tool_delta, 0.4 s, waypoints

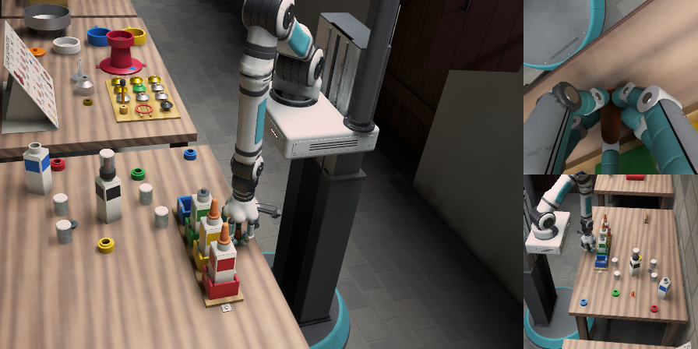R 54 1072 1236, 0 100 0, -93 0 -36, 18, tips 0 -16 147, 15 -5 148, 10 14 148, -11 15 147, -16 -5 148. Base. Camera 1093, 6 56 82, 99 -11 0

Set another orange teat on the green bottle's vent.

R500500491500500500484t500503498i494502496m496495497r503495497l507502496 B500500500
